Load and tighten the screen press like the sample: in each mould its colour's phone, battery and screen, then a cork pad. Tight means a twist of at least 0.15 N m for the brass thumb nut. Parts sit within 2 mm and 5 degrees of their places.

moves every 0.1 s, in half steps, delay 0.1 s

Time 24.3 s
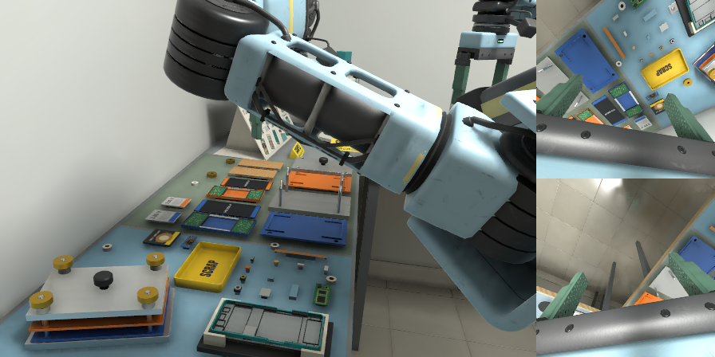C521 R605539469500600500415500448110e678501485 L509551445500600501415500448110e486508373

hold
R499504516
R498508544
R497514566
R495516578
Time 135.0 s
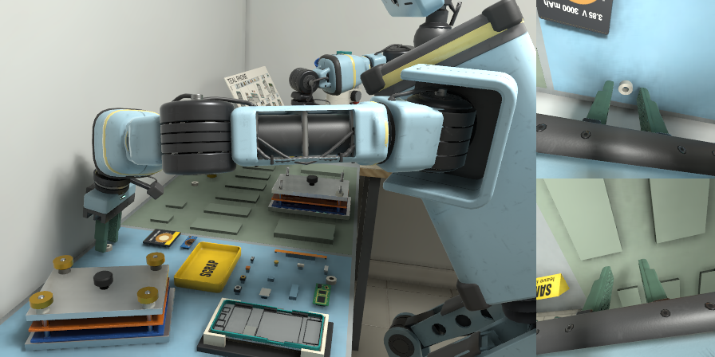C521 R528600575500600500480500402035e601532596 L421613449482598504479500402033e479539390

hold
L500502500
L500500500502500501479
hold
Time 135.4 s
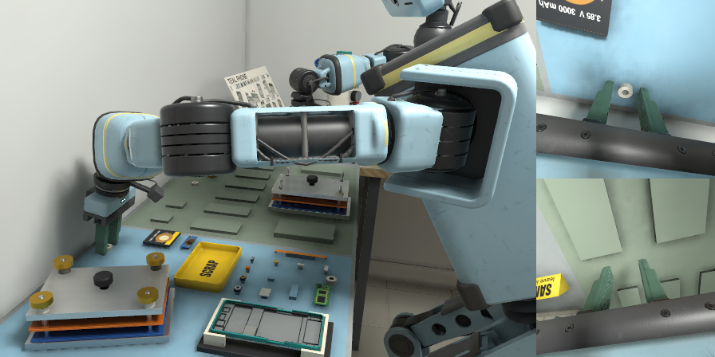C521 R528600575500600500480500402035e601532596 L421614449481598504479500402025e479540390

L500500500500500500500
hold
hold
hold
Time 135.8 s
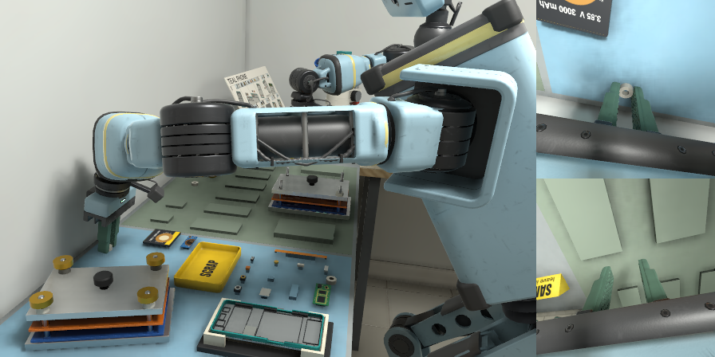C521 R528600575500600500480500402035e601532596 L421614449481598504479500402017e479540390

hold
Le501508498
Le502518494
hold
L504478501e503502491
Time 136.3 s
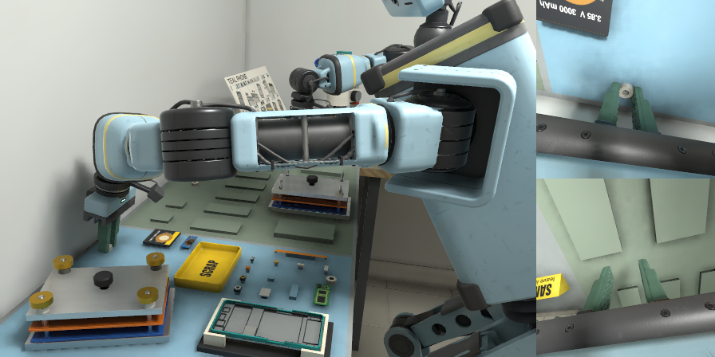C521 R528600575500600500479500402035e601532596 L421614449481598504479500402017e479542389

L509448505
L528440518
L553454530
L575470541
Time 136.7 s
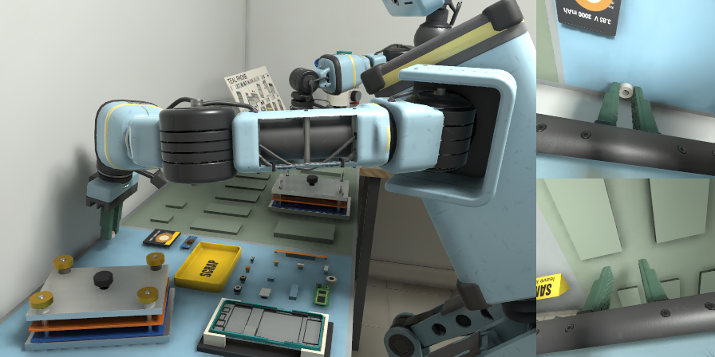C521 R528600575500600500479500402035e601531596 L424606450481598504479500402017e479539387

L585478549
L591482551
L593482551e496484518
L593484551e495480528
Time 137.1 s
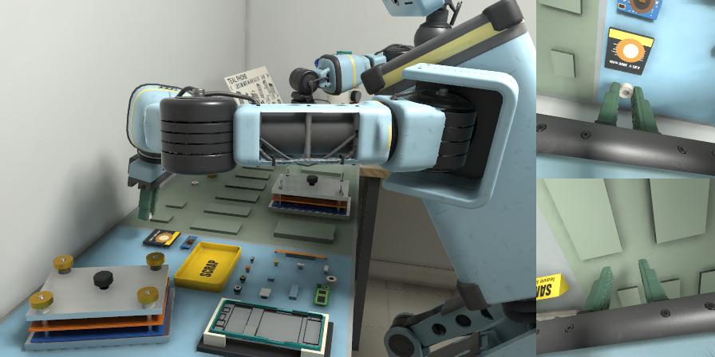C521 R528600575500600500479500402035e601532596 L442600460481598504479500402017e479537387

L593484551e494484536
L593482551e494490542
L593484551
L593484551
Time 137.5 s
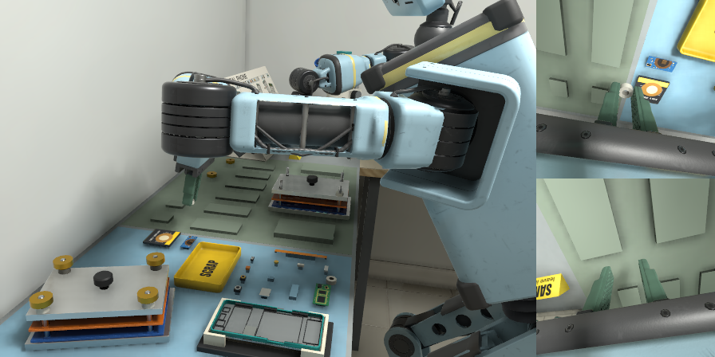C521 R528600575500600500479500402035e601531596 L465595473481598504480500402017e478533396

L593484551
L591482551
L590482553e503480573
L590482553e507482576
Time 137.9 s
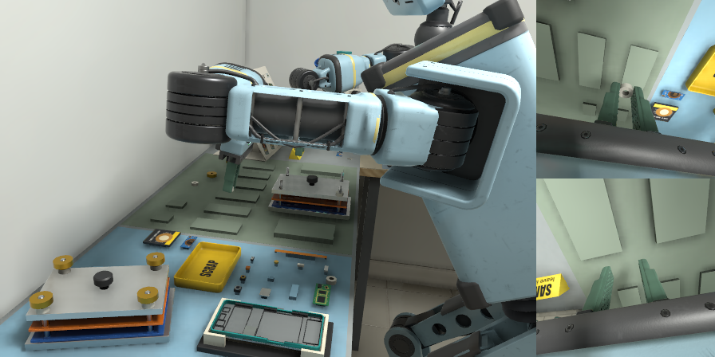C521 R528600575500600500479500402035e601531596 L483592483481598504480500402017e478531406

L593482551e510488577
L593484551e517490583
L593490551e522492587
Re500496500 L592494553e529492590
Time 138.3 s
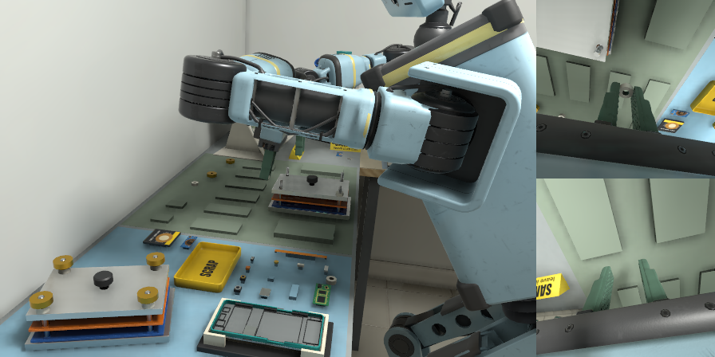C521 R528600575500600500480500402035e601532596 L503589495481598504479500402017e480528424

L593496551
L593498551
L593502551
L592500553
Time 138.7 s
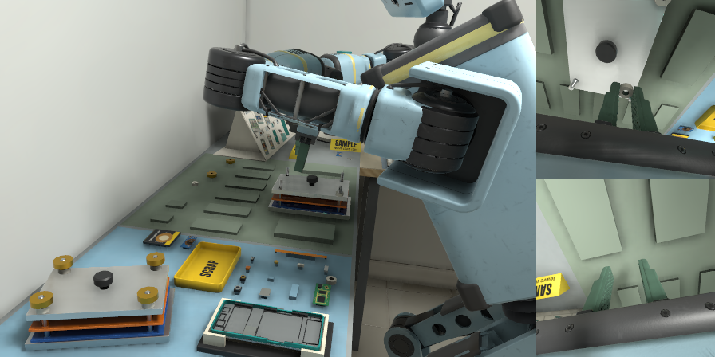C521 R528600575500600500480500402035e601531596 L523588507481598504480500402017e488527444

L593500551
L580500545
L564500536
L541500522
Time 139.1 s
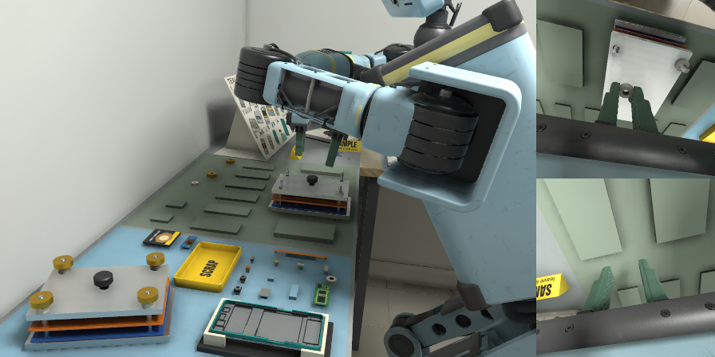C521 R528600575500600500479500402035e601531596 L543588518481598504480500402017e500527461

L520500511500500500500
hold
hold
L500500500
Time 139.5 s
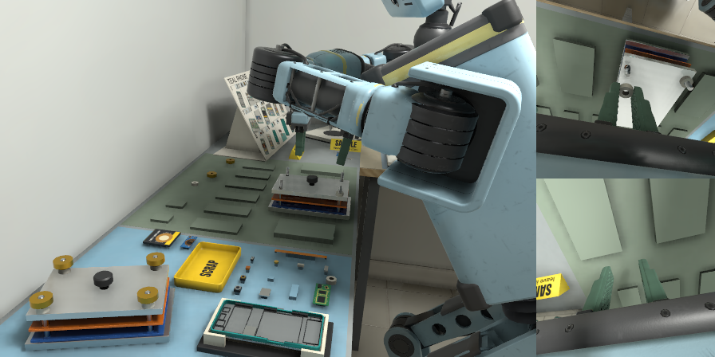C521 R528600575500600500480500402035e601531596 L549588521481598504480500402017e504527466

hold
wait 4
Le499516502
Le496534501
Le496538501
